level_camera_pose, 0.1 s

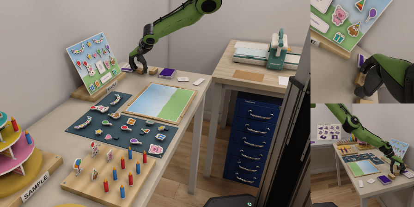R -78 502 1183, 16 97 15, -76 3 64, 51, tips 15 13 125, 24 79 125, 6 79 126, -10 40 66. Base. Camera 522, 0 51 86, 100 1 0
R481625546516597515424503564051t500500500i500500500m500500500r500500500 B500500500

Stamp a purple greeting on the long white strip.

R481622546516597517424501565051t500501500
